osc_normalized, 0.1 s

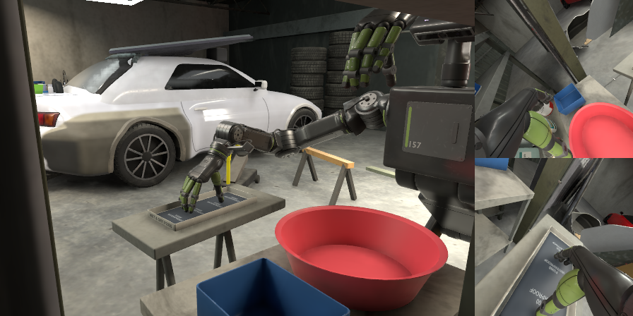R 570 -397 32, 1 -1 -100, 99 12 1, 96, tips 15 -12 123, 21 105 124, 4 106 125, -12 105 122, -28 103 103. L 535 83 387, 0 0 -100, -100 0 0, 96, tips 15 12 123, 21 -106 124, 4 -106 125, -13 -107 122, -28 -104 102. Camera 1071 428 398, -58 -78 -23, -80 60 0

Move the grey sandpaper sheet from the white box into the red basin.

[-0.006, -0.001, 0.000, 0.000, 0.000, 0.000, -0.49, 0.000, 0.096, 0.007, 0.000, -0.047, 0.007, -0.001, -0.031, 0.000, 0.000, 0.000, 0.000, 0.000, 0.000, 0.000, 0.000, 0.000, 0.000, 0.000, 0.000, 0.000, -1.00, 0.000, 0.000, 0.000, 0.000, 0.000, 0.000, 0.000, 0.000, 0.000, 0.000, 0.000, 0.000, 0.000, 0.000, 0.000]
